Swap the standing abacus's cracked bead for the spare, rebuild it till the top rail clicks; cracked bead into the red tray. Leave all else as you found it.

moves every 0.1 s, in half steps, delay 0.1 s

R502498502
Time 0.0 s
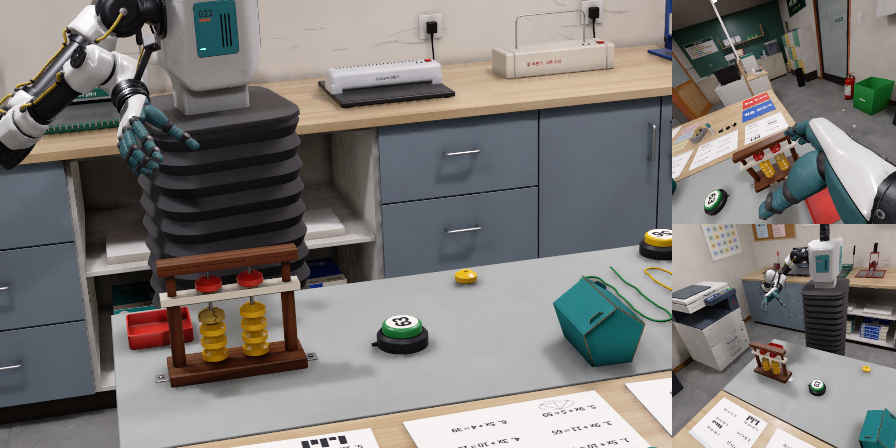C519 R425615705572560465459496409096t515488623i521606624m504606625r487607622l472604602e334621773

B500504501
B500513502
R506496502 B500526503
B500539505
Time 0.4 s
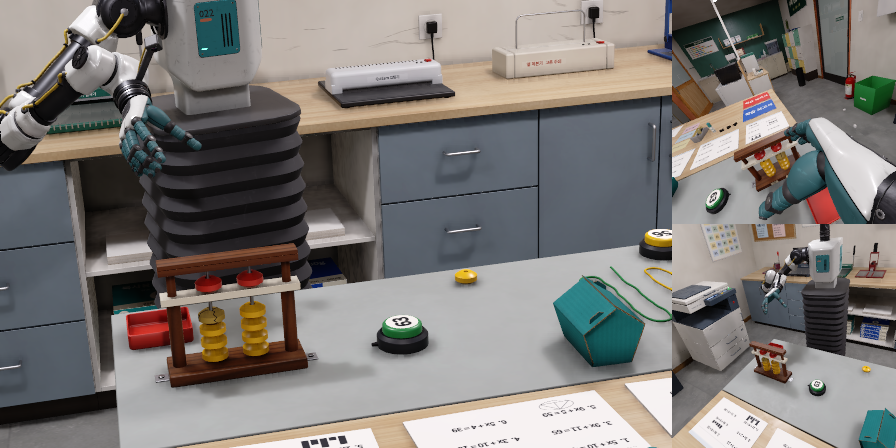C519 R427616706573559465459496409096t515488623i521606624m504606625r487607622l472604602e336621774

B500551507
B500559508
B500563509
B500564509
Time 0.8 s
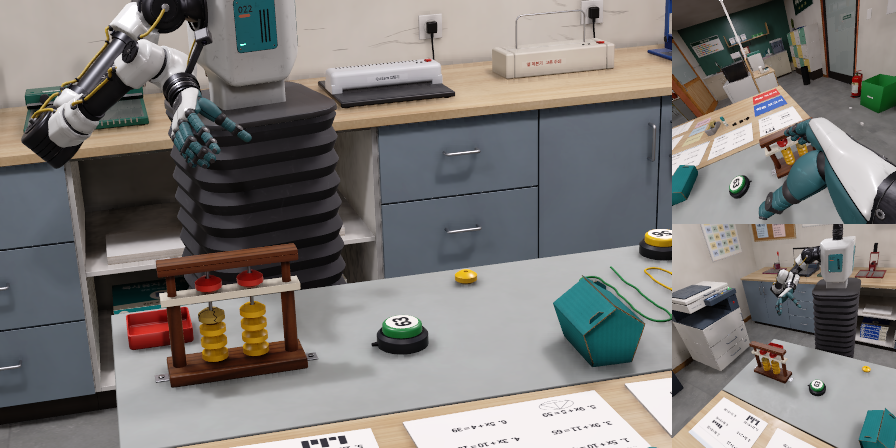C519 R451615714573560466461496408096t515488623i521606624m504606625r487607622l472604602e357623779

B500562509
B500557508
B500549507
B500538505
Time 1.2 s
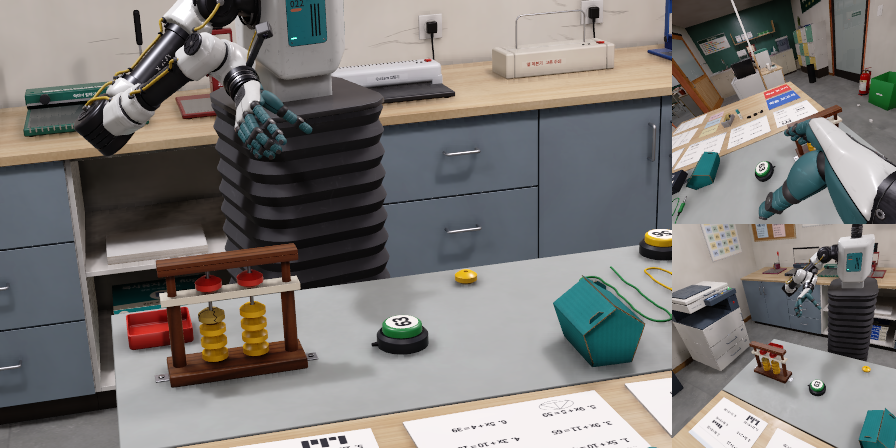C519 R477615724574560468463496407096t515488623i521606624m504606625r487607622l472604602e380621787

B500526504
B500513502
hold
hold
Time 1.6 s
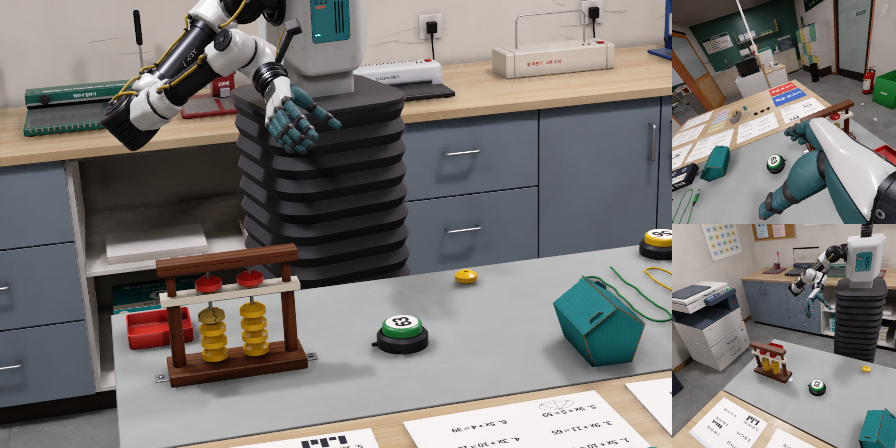C519 R487615728574560469464496407096t515488623i521606624m504606625r487607622l472604602e391620790

hold
hold
hold
hold
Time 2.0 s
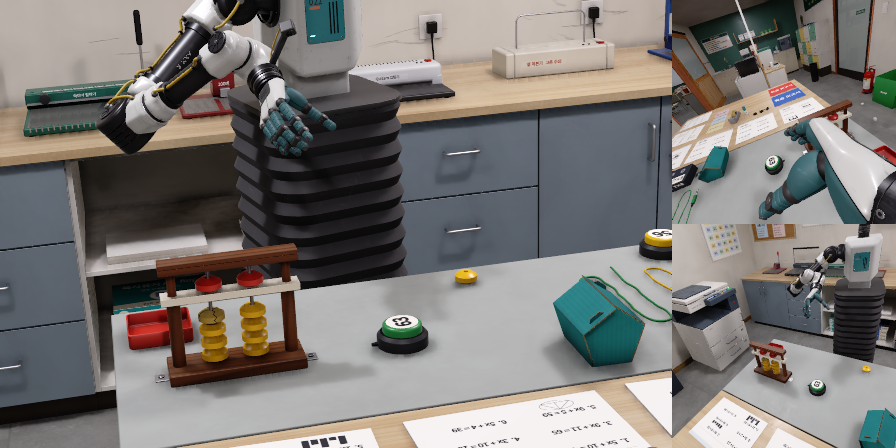C519 R485615727574560469464496407096t515488623i521606624m504606625r487607622l472604602e391621790

hold
hold
hold
hold
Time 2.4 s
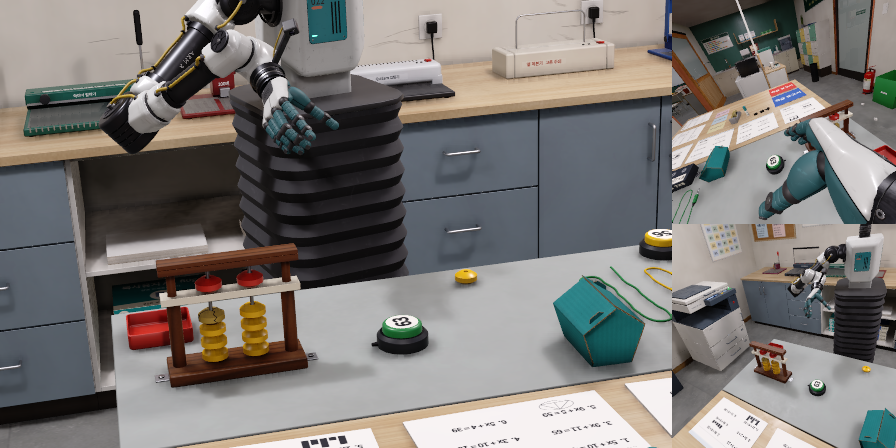C519 R486615727574560469464496407096t515488623i521606624m504606625r487607622l472604602e391621790

hold
R506496504
R508496504502498496500
R510498506506498494500
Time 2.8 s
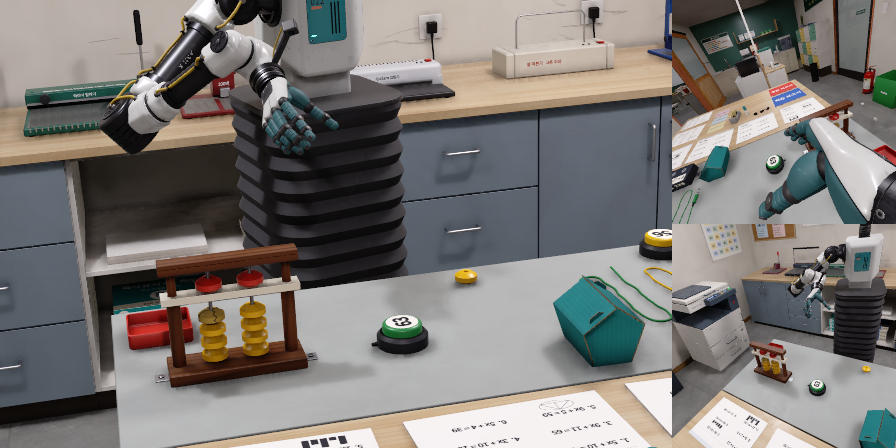C519 R486615727574559469464496407096t515488623i521606624m504606625r487607622l472604602e392621790

R510498510508498490500
R514496514510496488500
R516496516514496484500
R518494518516496480500
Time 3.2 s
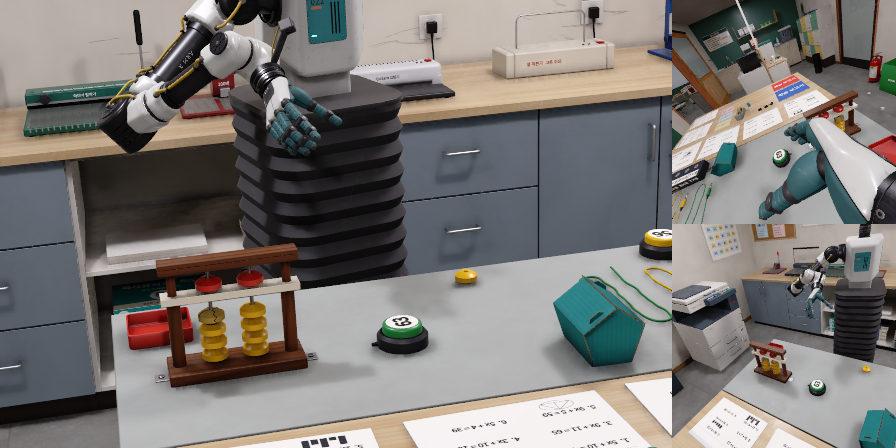C519 R488615729579555474466504406096t515488623i521606624m504606625r487607622l472604602e391621790

R520492520519494478500
R523490521521494475500
R525486523525494471500
R525484525529494467500
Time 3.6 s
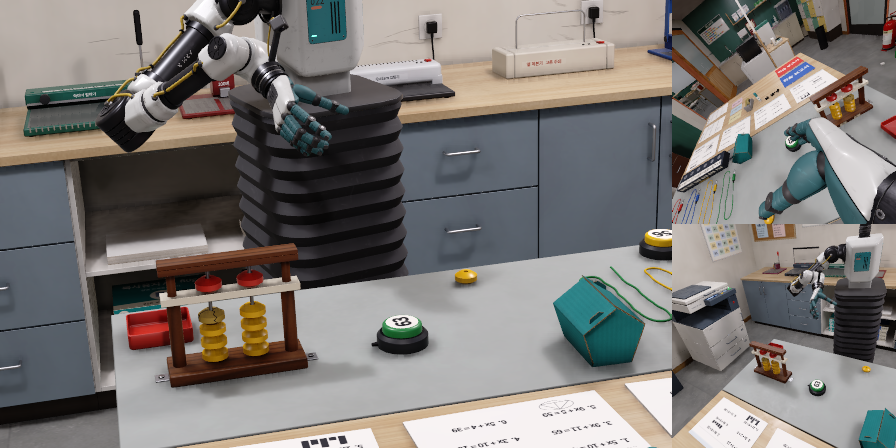C519 R493613734588544484472522407096t515488623i521606624m504606625r487607622l472604602e390620791

R523478525533494465500
R521474525537496463500
R521470523541498459500
R519466522543498457500
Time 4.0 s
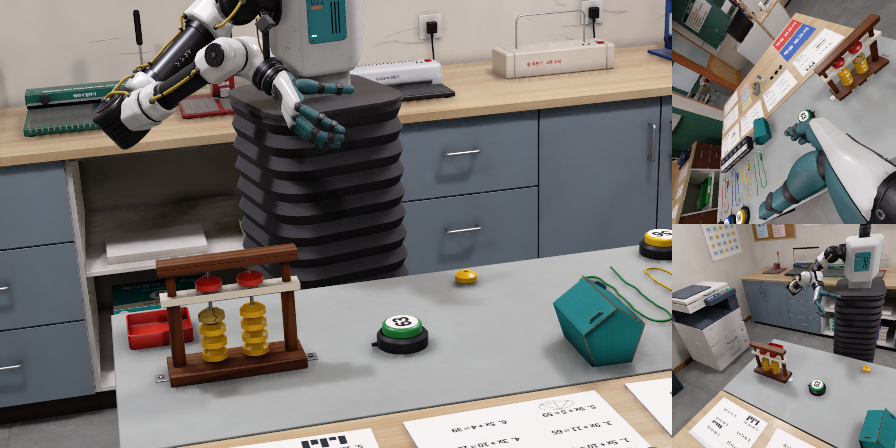C519 R497608739597523494484549414096t515488623i521606624m504606625r487607622l472604602e389618791

R516460520547500455500
R510454516551502455500
R508448510555502453500
R502444500559504451500
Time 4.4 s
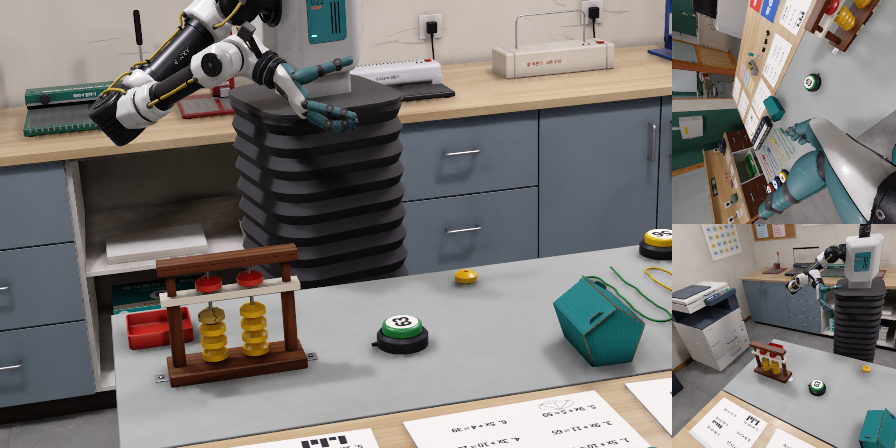C519 R499599742600492496504576436096t515488623i521606624m504606625r487607622l472604602e387617791

R498442492563504448500
R492440484569506446500
R485438474571508446500
R479440465573510446500
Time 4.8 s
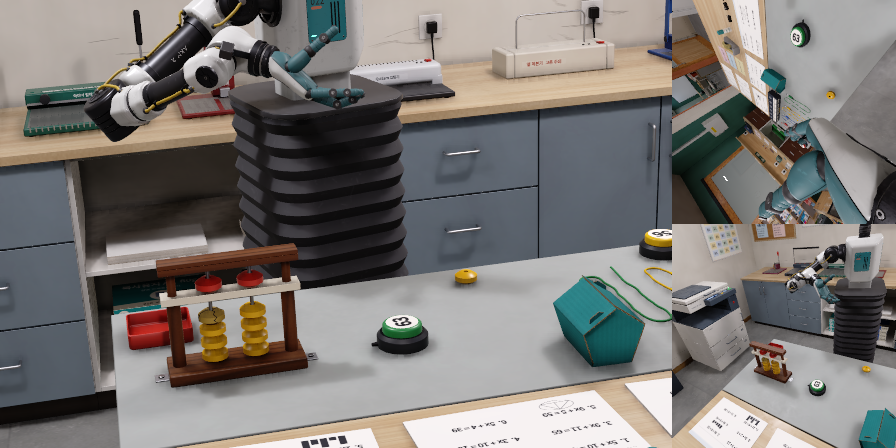C519 R497587740590461481534590473096t515488623i521606624m504606625r487607622l472604602e385614791

R473442455577512444500
R467448445579514442500
R458454435581514442500
R454462427581516442500
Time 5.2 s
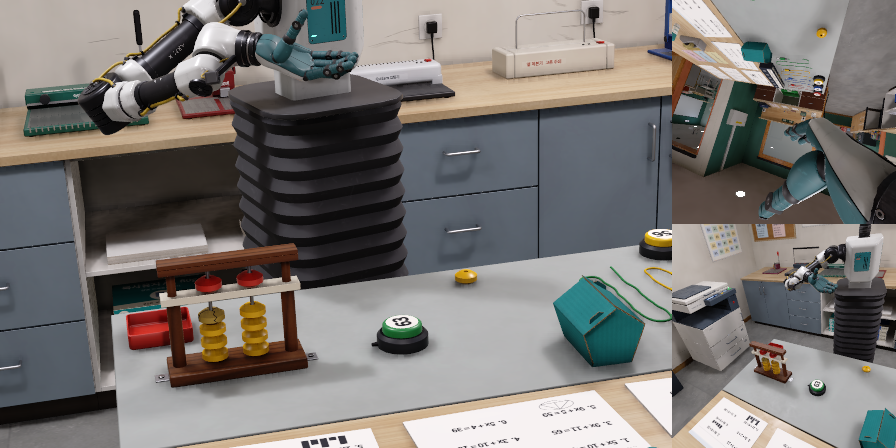C519 R490575729568447449567573513096t515488623i521606624m504606625r487607622l472604602e382611791

R448470419585518440500
R442480415585518440500
R436492410584520438500
R426496400580526432500
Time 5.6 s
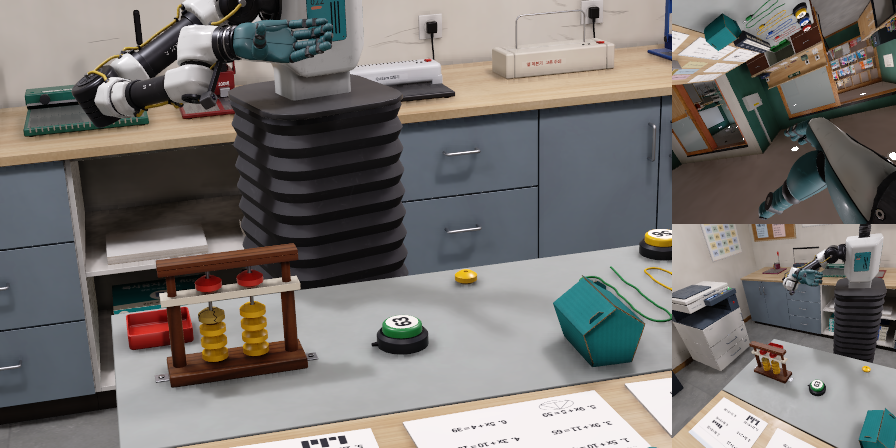C519 R476571711540464416591524533096t515488623i521606624m504606625r487607622l472604602e380607791

R411492390566538428500
R399484390546550431500
R398486401531558439500
R400496416525558445500
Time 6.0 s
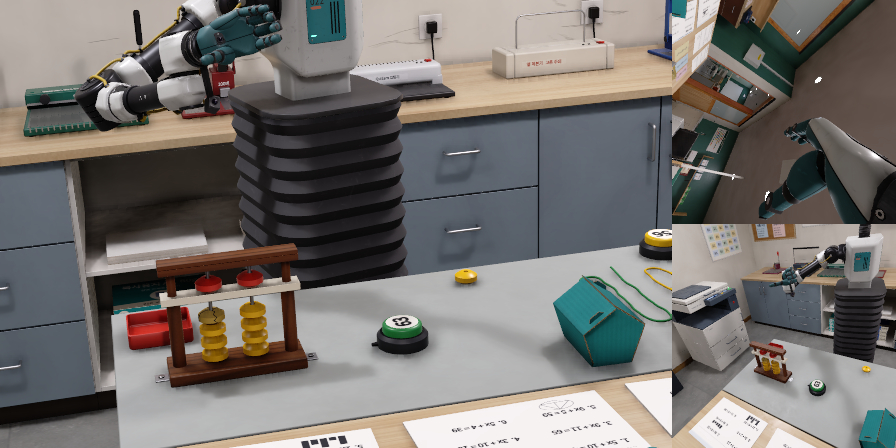C519 R455571690504492400594468506096t515488623i521606624m504606625r487607622l472604602e381609791

R404510428525556449500
R412518438527552449500
R423520446529548445500
R437518454529544443500
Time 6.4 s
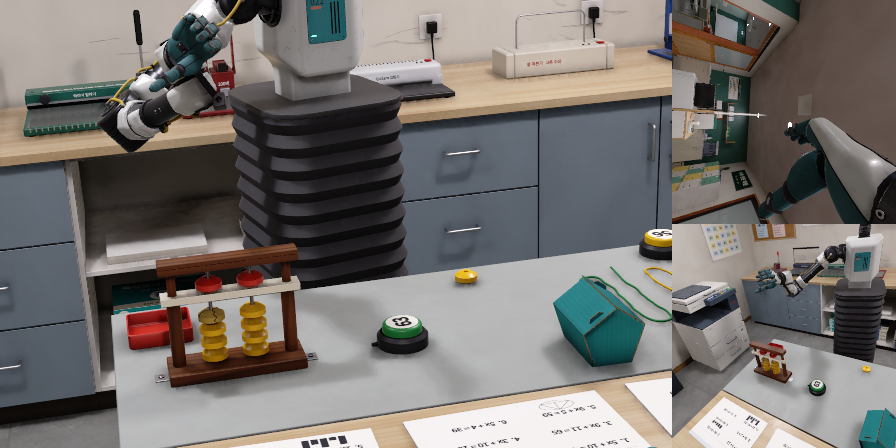C519 R434575676469515406572439466096t515488623i521606624m504606625r487607622l472604602e392619787

R455518461529540445500
R475522469531532447500
R493526476531526449500
R510530484533522453500
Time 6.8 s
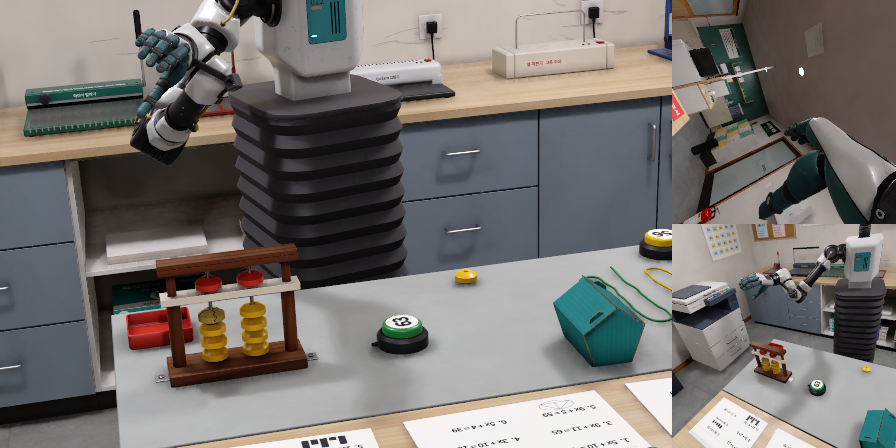C519 R424581669460548422533428439096t515488623i521606624m504606625r487607622l472604602e408625779

R524538487537516455500
R538544491541508459500
R546550497545500463500
R552554505547494467500
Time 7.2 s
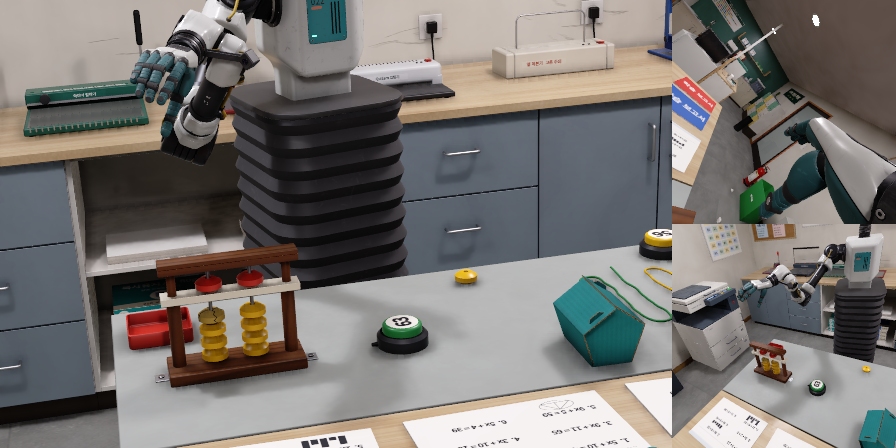C519 R430592666473577442506441420096t515488623i521606624m504606625r487607622l472604602e423624770

R552558511545490473500
R544556513541486479500
R534554515538484485500
R526548517532484487500
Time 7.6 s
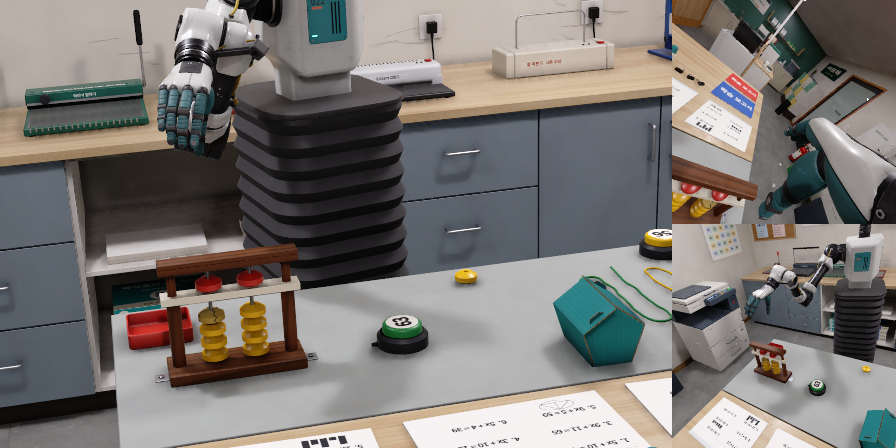C519 R440605668492594467504467406096t515488623i521606624m504606625r487607622l472604602e430621765

R523542521528486489500
R521534521526486491500
R521530521524486491500
R518524520520488492500
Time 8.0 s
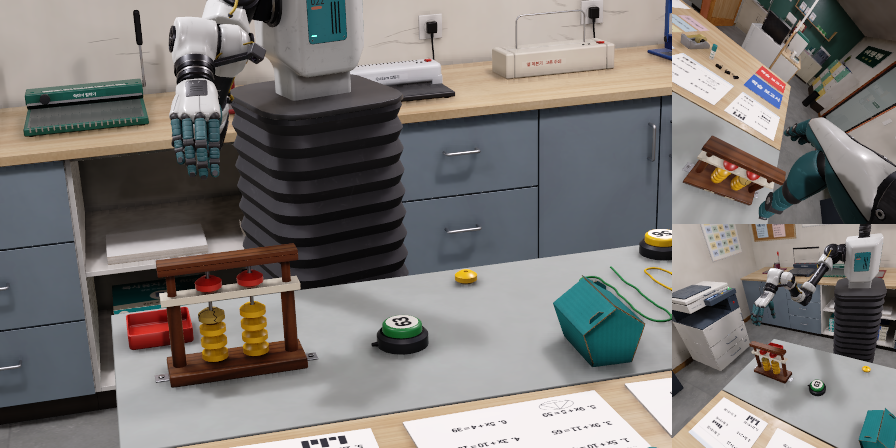C519 R445614672502599486512486402096t515488623i521606624m504606625r487607622l472604602e429619764

R514520518518490494500
R512516518516490496500
R510512514512492496500
R508508512508494498500
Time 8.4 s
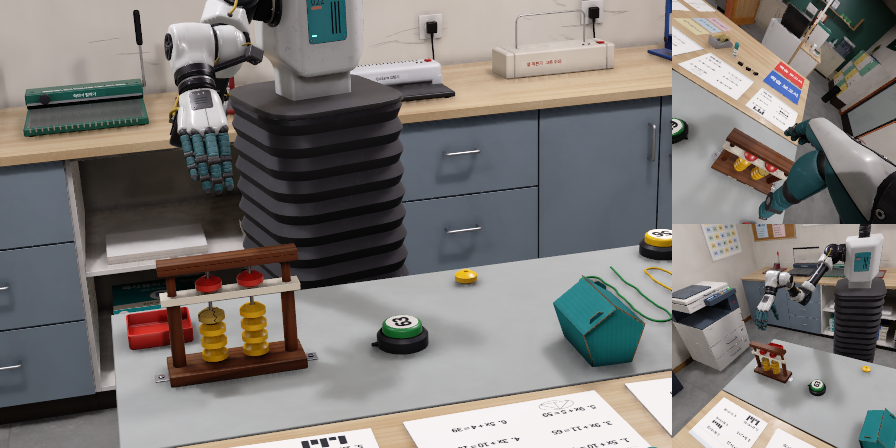C519 R448619676507600498519497402096t515488623i521606624m504606625r487607622l472604602e429618764

R506504510506496498500
R506500508
hold
hold
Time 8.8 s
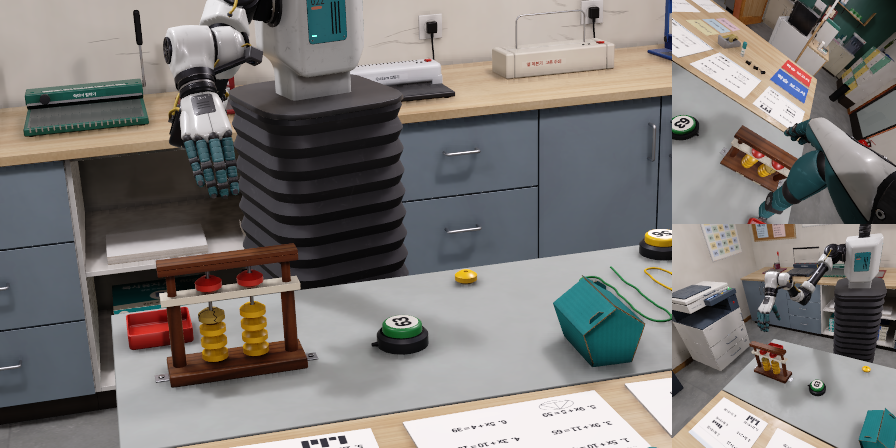C519 R449620677509600502521500402096t515488623i521606624m504606625r487607622l472604602e428618764

hold
hold
hold
R502494506
R502492506
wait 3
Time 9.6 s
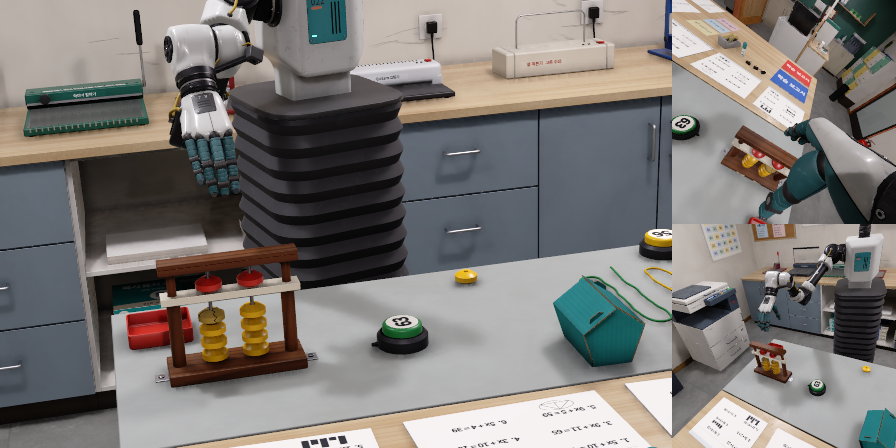C519 R449620677508600502521500402096t515488623i521606624m504606625r487607622l472604602e429618764

R500512486t500508501i500493501m500492500r500492500l500494503
R499528468t500512501i500488501m500488500r500488500l500491505
R501548448i500488501m500488500r500488500
R500560436t500505500i500496500m500495500r500495500l501494503
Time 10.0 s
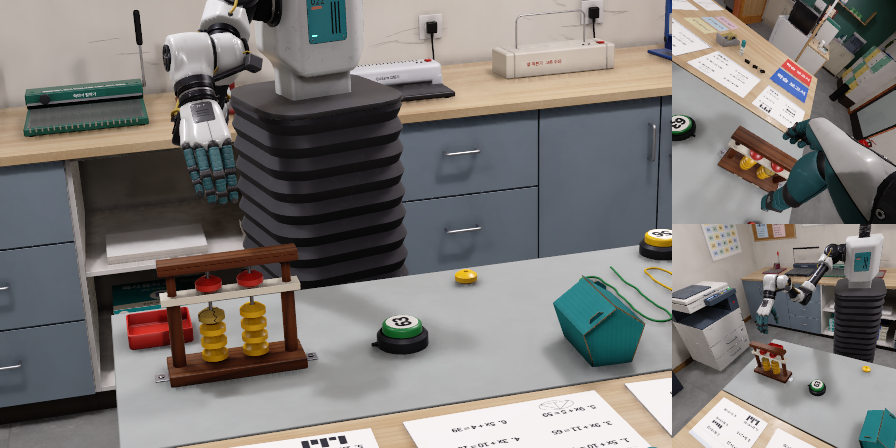C519 R449624673509600502521500402084t515498624i521595626m504597625r488597622l472597606e430618763

R498566438t500502500m500499500r500497500
R499564450t500513501i500494500m500497500r500498500
R499560468t500502500i500498500m500498500
R500558486498500500500t500511500i500495500m500496500
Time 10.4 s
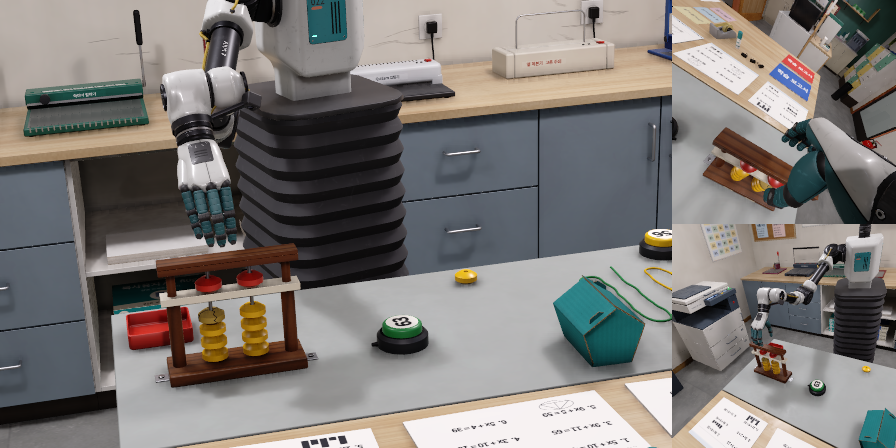C519 R448637661509600503521501402070t515506625i521590626m504592625r488592622l473592608e436614760

R500546498t500495500i500502500m500499500
R500536502t500495500
R502516502m500501500
R502506504
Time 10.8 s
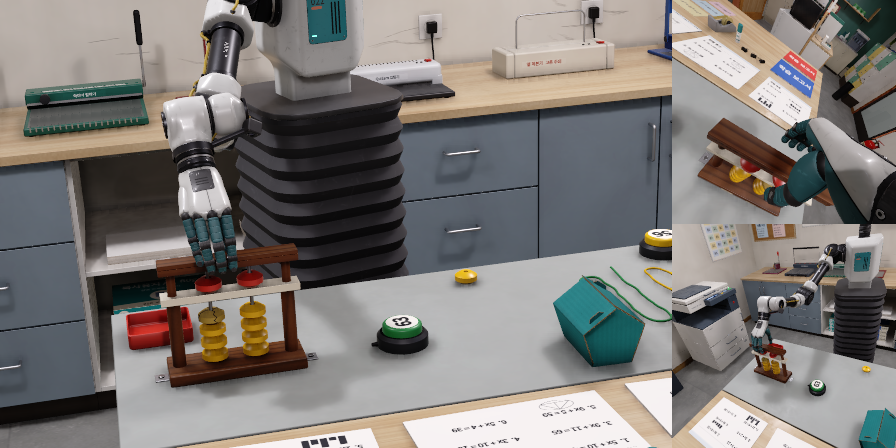C519 R448647660509600502522500402072t515504625i521591626m504590625r488592622l473592608e437615760

hold
Rt500503500i500497500m500495500r500495500l500495501
hold
Rt500503500i500496500m500495500r500495500l499496500
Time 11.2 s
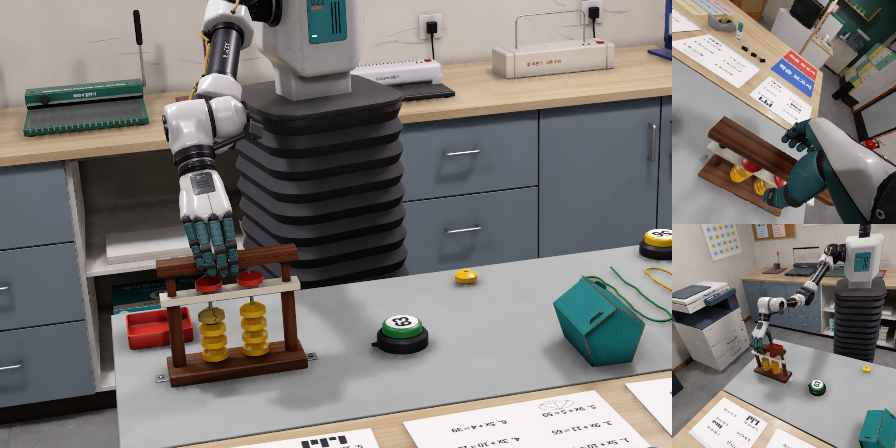C519 R448647660509600502522500402070t515504625i521590626m504588625r488589622l473588610e437616761

Rt500503500i500497500m500495500r500495500l499500499
Rt500503500i500496500m500495500r500495500l499502499
Rt500503500i500496500m500495500r500495500l499503498
Rt500504500i500496500m500495500r500495500l499503498
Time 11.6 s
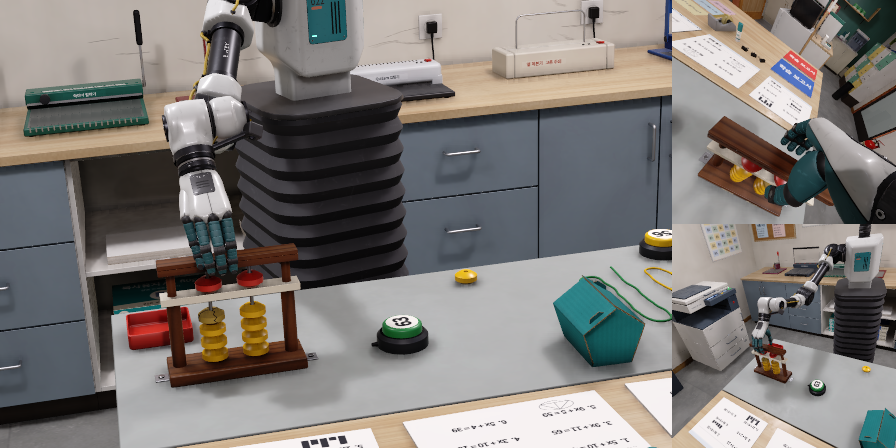C519 R448647660509600502521500402061t515507625i521585626m504582625r488583622l473582611e437616761

Ri500496500m500495500r500495500l499503498
Rt500504500i500495500m500495500r500495500l499508498
Rt500504500i500495500m500495500r500495500
Rt500504500i500495500m500495500r500495500
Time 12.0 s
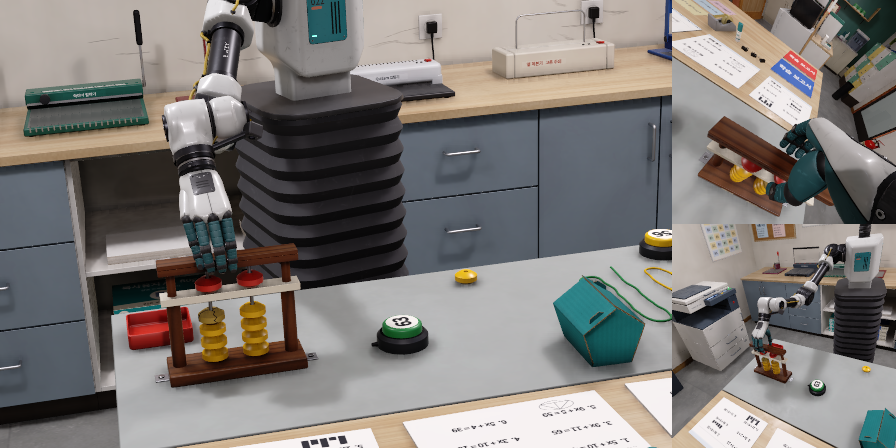C519 R448647660509600502521500402051t515512625i521579626m504576625r488576622l473586610e437616761

Rt500505500i500494500m500495500r500495500
Rt500504500i500494500m500495500r500495500
Rt500505500i500494500m500495500r500495500
Rt500505500i500494500m500495500r500495500
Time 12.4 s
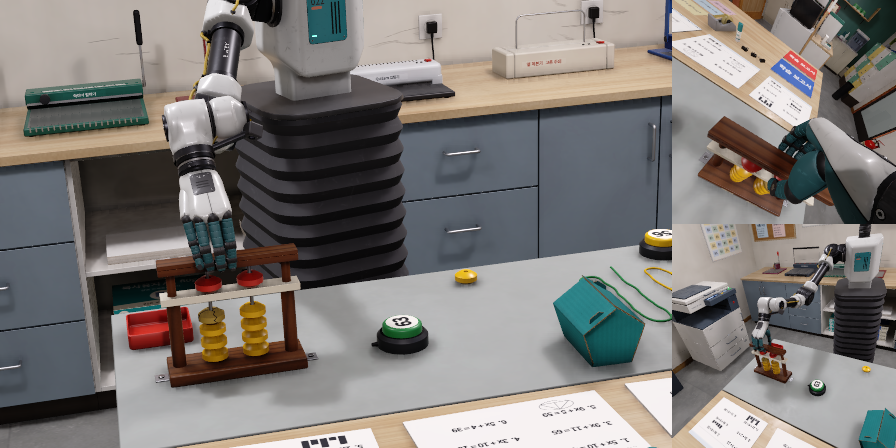C519 R448647660509600502521500402039t515517625i521572626m504569625r488570622l472590609e437616761

Rt500505500i500494500m500499500r500495500
Rt500505500i500494500r500499500
Rt500505500i500498500r500501500
Rt500501499i500497499m500499499r500499499
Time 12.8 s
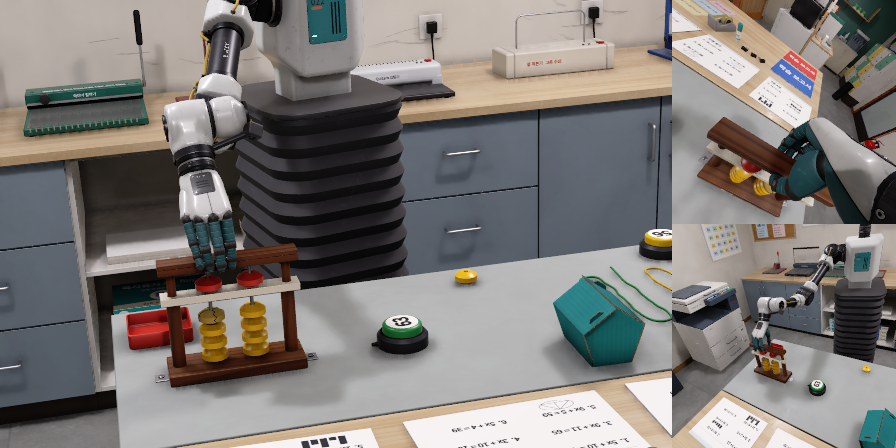C519 R448647660509600502522500402030t515523625i521567626m504568626r488568622l472590609e437616761

Rt502522494i500486496m500493498r500496499l500499500
Rt504542482i499474490m500487495r500493498l500498501
Rt507553469i498466484m500482493r501491497l500497501
Rr501491497l500497501
Rt508552469i498466484m501482493
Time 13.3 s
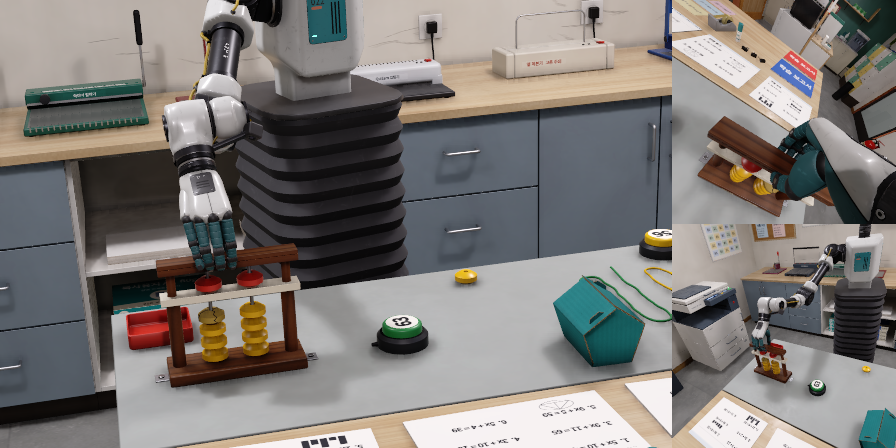C519 R448647660509600502522500402025t515526624i522566626m503567625r488567621l472588610e437616761

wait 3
R502490504
R500484504
R500480504
R502474504
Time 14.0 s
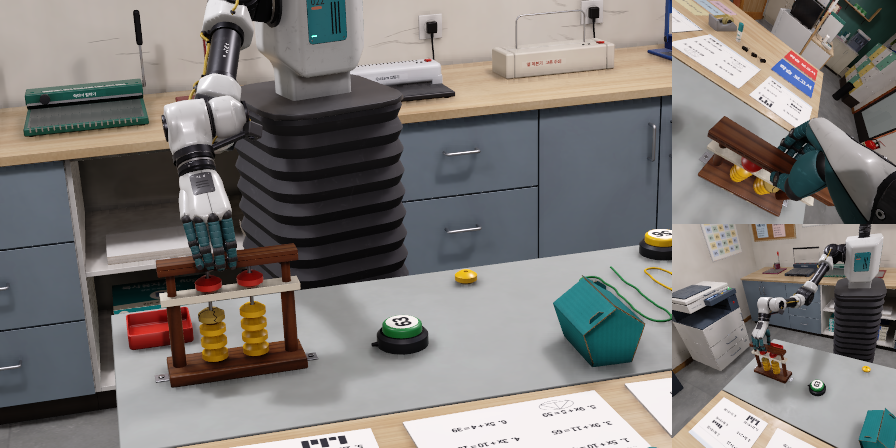C519 R448647660509600502522500402025t516526624i522566626m504567626r488567621l472586610e437616761

R502470504
R500476506
R500488502
R500490500t504552468i498465483r500494498
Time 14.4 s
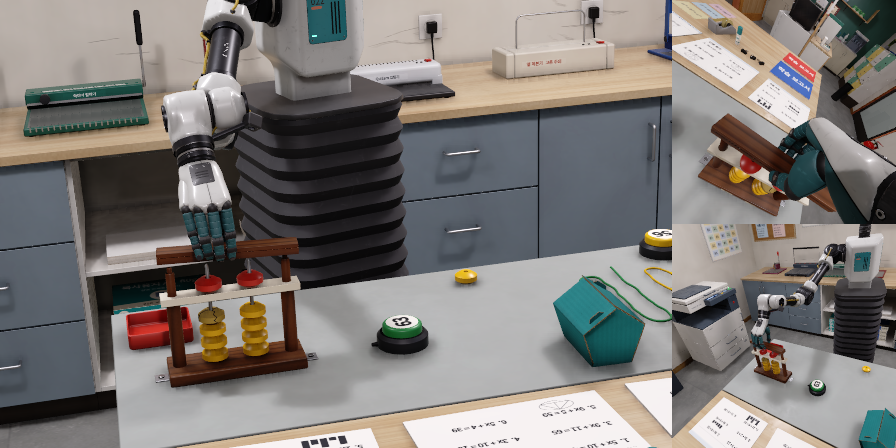C519 R448643660509600502522500402025t518526624i522566626m504565625r488564621l472586610e437615760

hold
hold
hold
hold
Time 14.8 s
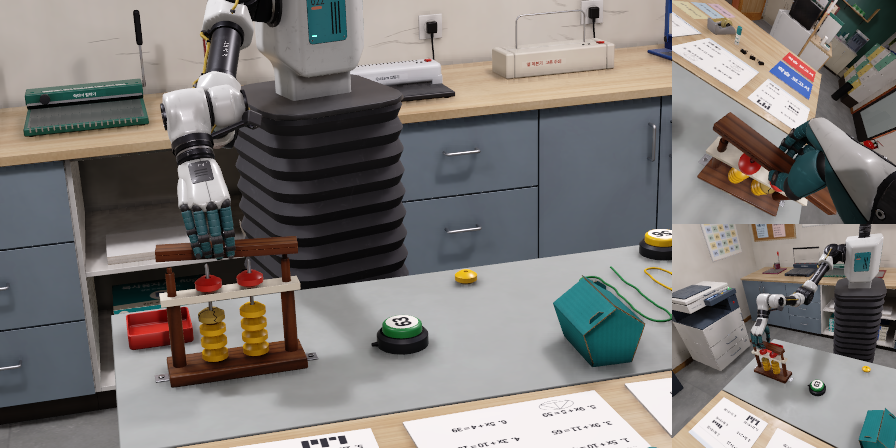C519 R448642660509600502521500402025t519526624i521567626m503565625r487564621l472586610e437614760

Rt502552468
R510492510t500547474i499469486m501485493r501495499l500501500
R527488521t498541480i499473489m501487494r501496499
R549488539t498534486i499477492m501490496r500497499l500502499
R569494556t497527491i500481494m501491497r500497499
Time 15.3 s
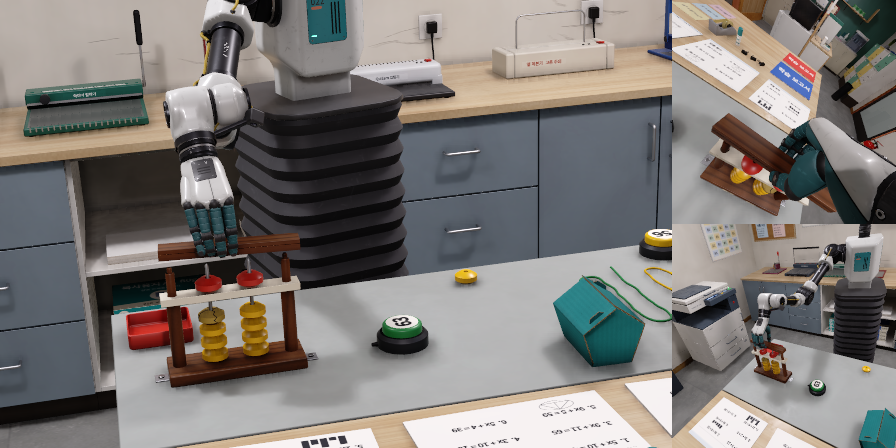C519 R450642661509600502522500402025t517526624i520566626m503566625r488565621l472587610e437616761

R584508566t497524492i501483495m501492497l500502499
R588526568t497522493i501484495m501493497r501497500l500504499
R582544564t498522494i500486496r500498500
R573558558t499521494m501494498r500497499
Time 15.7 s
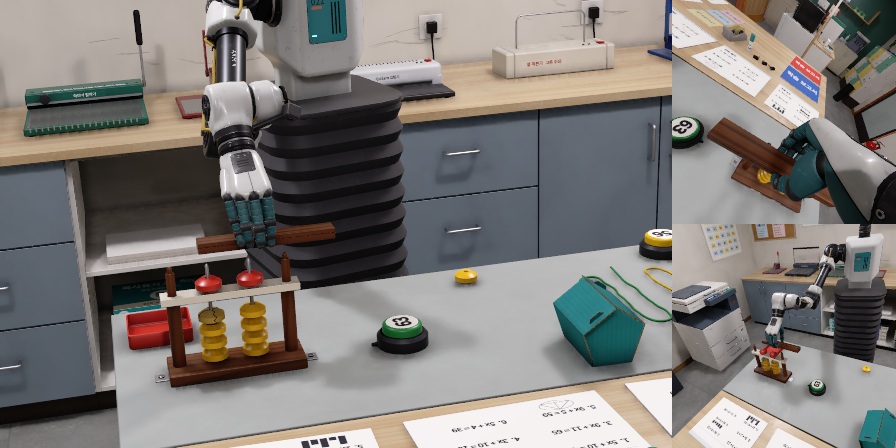C519 R465644672509600501521500402027t514524624i521565626m504566625r488566622l473586610e444626768

R565572554t500520494i499488496r500496499
R559580547t501520495i499489497m500495498
R555586545
R553590543t502519495i500490497
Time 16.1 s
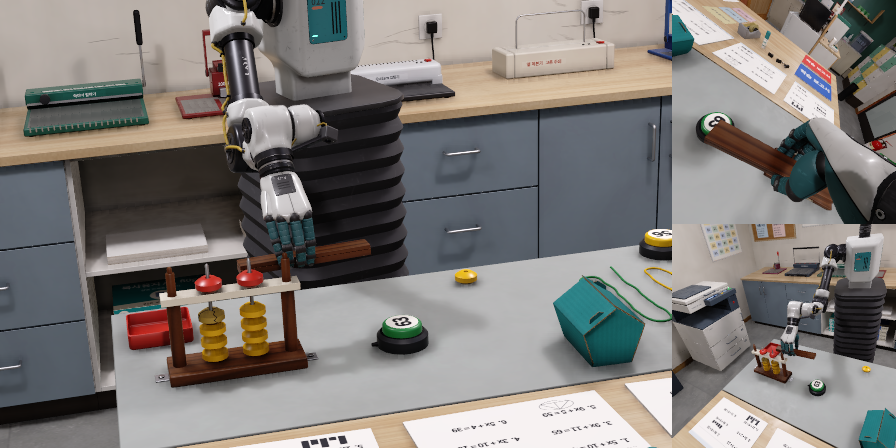C519 R479658682509600502521500402027t512523624i521564626m505566625r487567622l472589609e453635779

R551592541
R547592537
R537586529
R522576519
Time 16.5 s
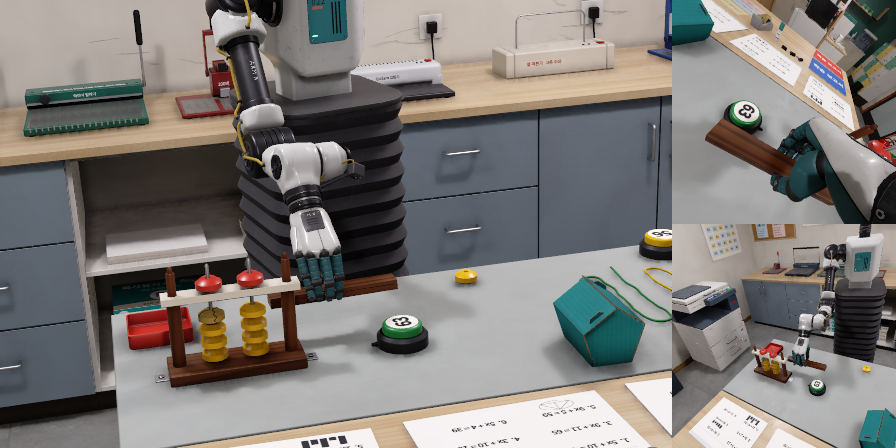C519 R489677690509600502522500402027t513523624i521564626m504566625r488566622l472589609e460640789

R508556508
R502540504
R500522502t501510498i500495498m500498499r500498500
Rt499500500i500499500m500499500r500499500
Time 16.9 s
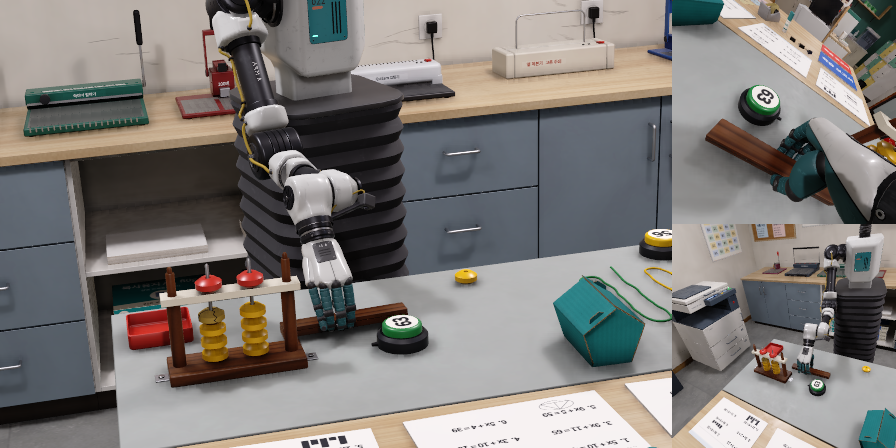C519 R492690692509600502522500402027t513523624i521564626m504566625r488566622l472589609e461641792

Rt500498500i500502500m500502500r500502500l500502499
Rt500496500i500504500m500504500r500505500l500504499
Rt500492500i500513500m500511500r500508500l500508497
Rt501493500i500511500r500510499l500506498
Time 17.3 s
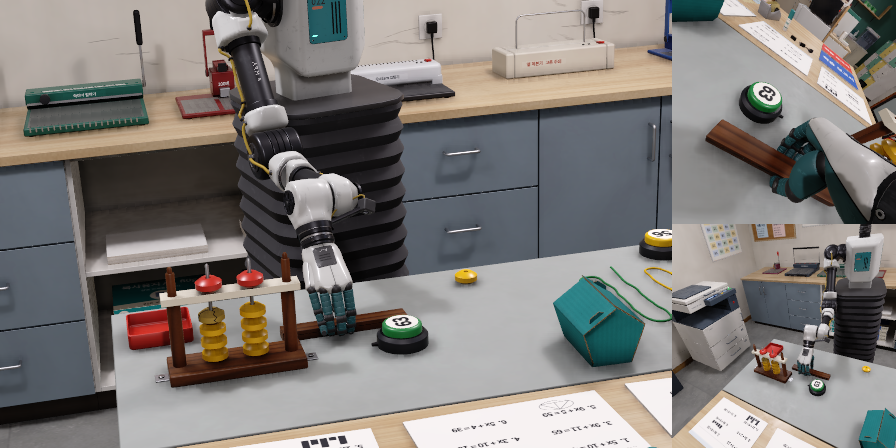C519 R492691692509600502522500402033t514520625i521567626m504568625r488568622l473589609e461641792

Rt501499500i500506500r500506499l500501500
Rl500496502
Rl500493502
hold
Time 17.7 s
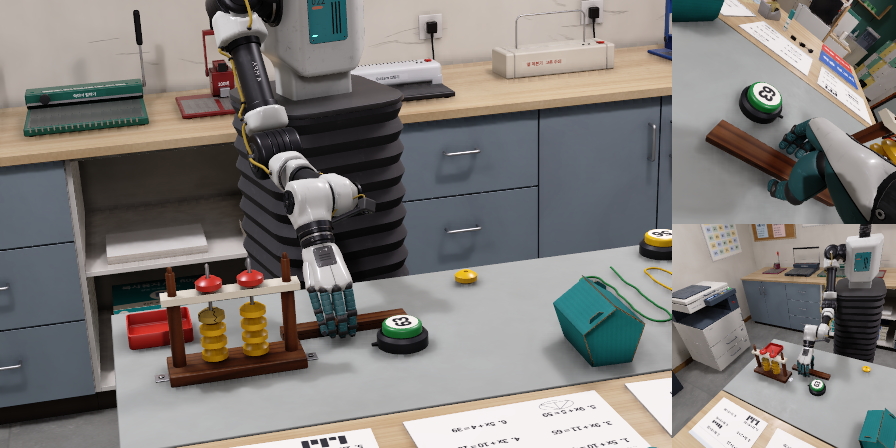C519 R492691692509600502522500402047t514516625i521577626m504577625r487577621l472593608e461641792

Rl499496500
Rl499494500
Rl499497499
Rl500495499
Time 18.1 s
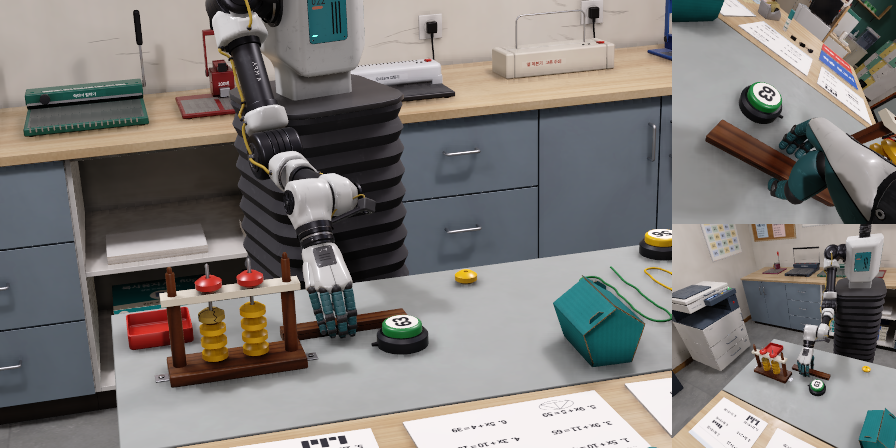C519 R492691692509600502522500402046t515516625i521577626m504577625r488577621l473581611e461641792

R500484502l501496498
R500470502l500501498
R500464502
R502468504
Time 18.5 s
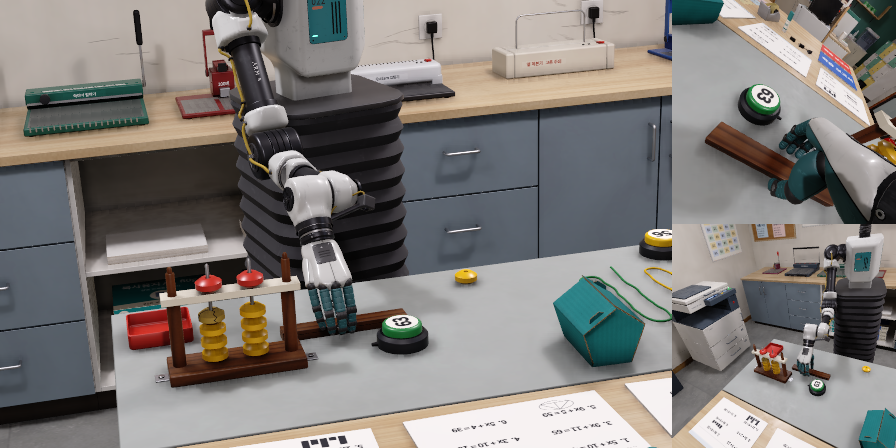C519 R492689692509600502521500402046t515517625i521577626m504577625r488577621l473576610e461641792

R502480504
hold
R500496502
hold
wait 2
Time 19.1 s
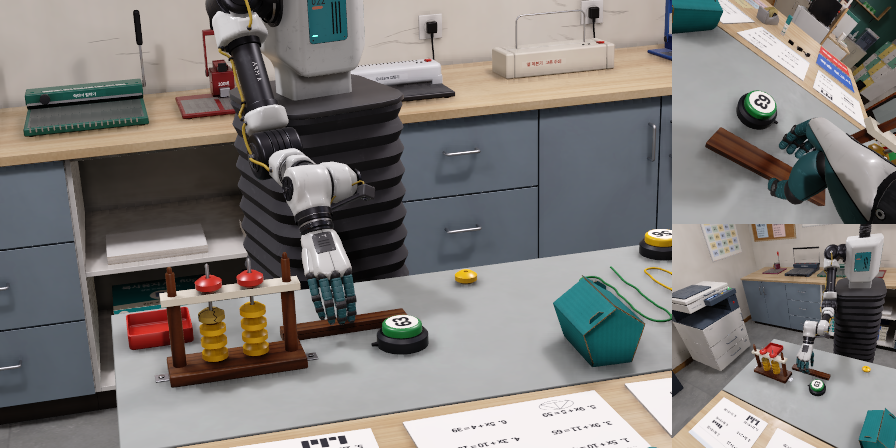C519 R492685692509600502522500402046t515517625i521577626m504577625r488577621l473579609e461641792

hold
Rt500497501i499504501m500495498r500499500
Rt500488501i497514501m500480487r500487496l501494500
Rt501479500i496522499m501472472r501468476l504473492
Rt501477498i496522497m502474459r502466457l507460471
Rt501483497i497514497m502488466r500481456l504470455
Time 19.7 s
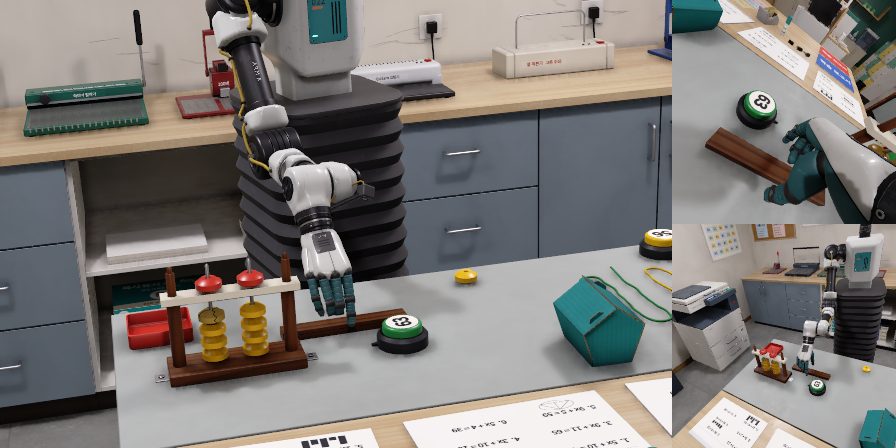C519 R492685692509600502522500402058t515500626i518596626m505551603r490551605l475559604e461641792

Rm501497481r501496472l502489465
Rt500497499m500500492r500500489l500500484
Rr500500496l501500496
R500496502500502500500t500510502i500495502l500501496
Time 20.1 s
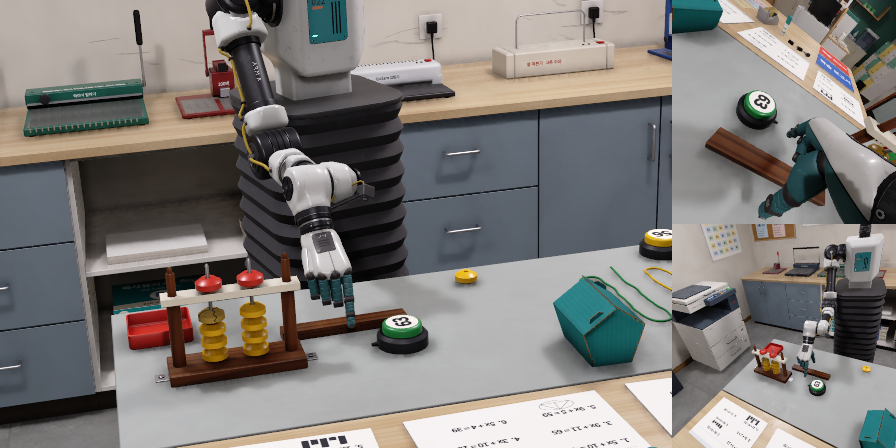C519 R492685692509600502522500402072t515488623i515606624m506544575r489540568l479538563e461641792

R494490500498508498500t500517502i500489502
R488484496496516494500t500515501i500489501
R480476494494524492500t499510500i499488500
R474470493494530490500t499510500i499490500
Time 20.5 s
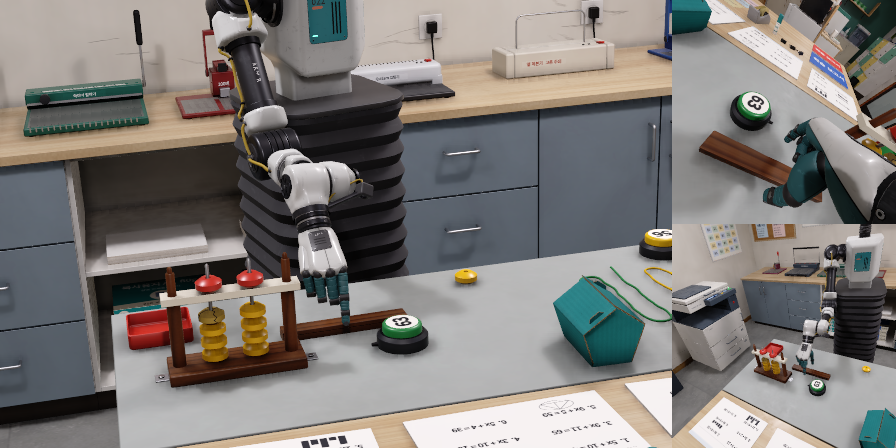C519 R491683691511599500514498401050t516504625i515593626m506544574r490540567l478539560e461641792

R472468491492536488500t500506500i500489500
R470468491492538488500t500504500i500496500
R472468491492536488500t500503500i500496500
R470466489492536490500i500497500
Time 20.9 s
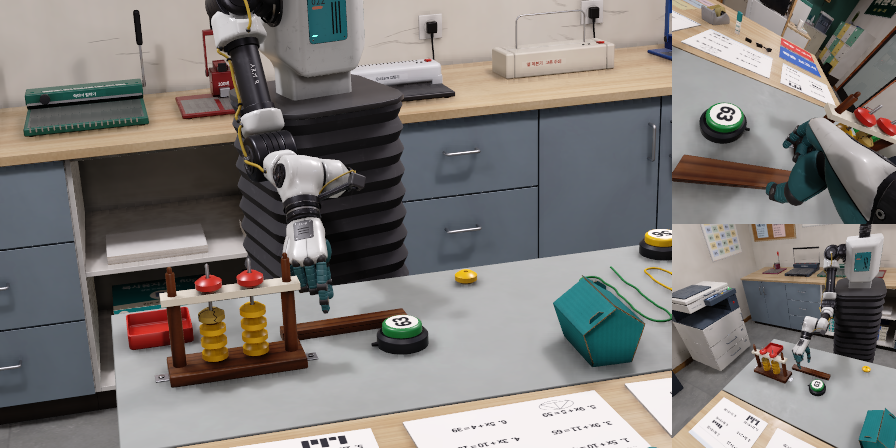C519 R485678689518598491490492401037t515511625i515583626m506544574r490540567l478539560e459643794

R470466489492536490500i500496500r500500499
R470466491492538488500i500499500
R472468491492538488500t501505499i501494499
R472468491492538488500t500500499i500500499
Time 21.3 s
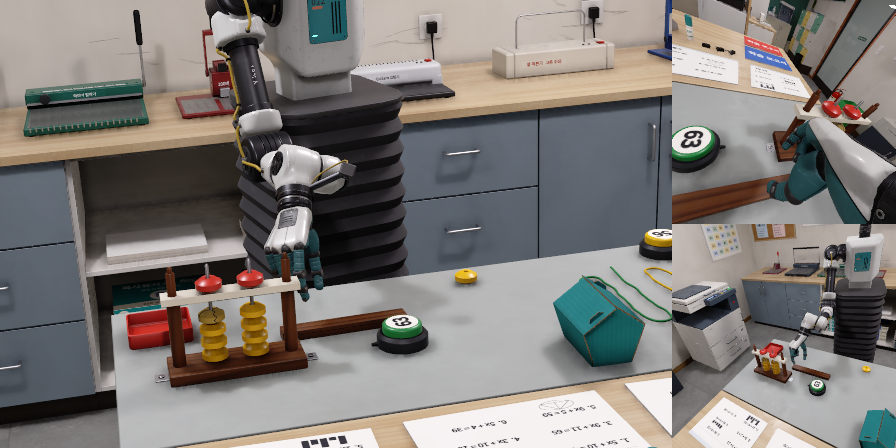C519 R479672686522596480464489407033t515514625i515579626m506544574r490540566l478539559e457644795

R472468491492536488500t500499500i500501500
R472468491492536488500
R472468491492536490500
R472466491492536490500
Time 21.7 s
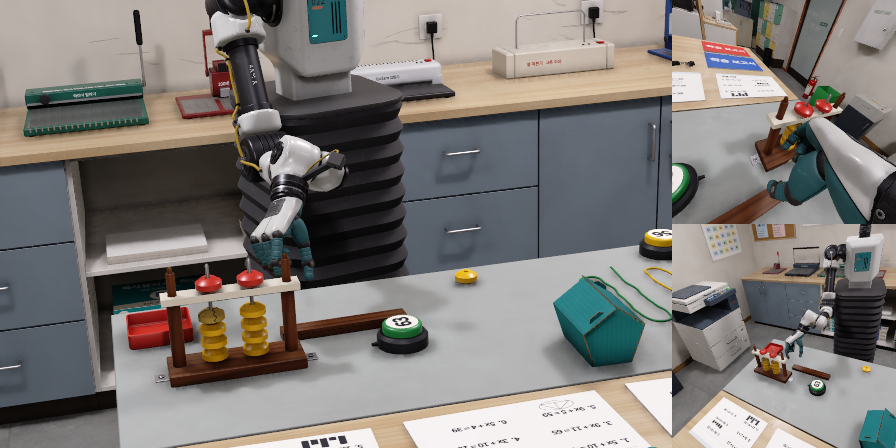C519 R473666683523592469441488420033t515514624i515579625m506544574r490540566l478539559e457643795

R472468491492536488500
R472466491492536488500
R474468491494536488500
R474468491492536488500
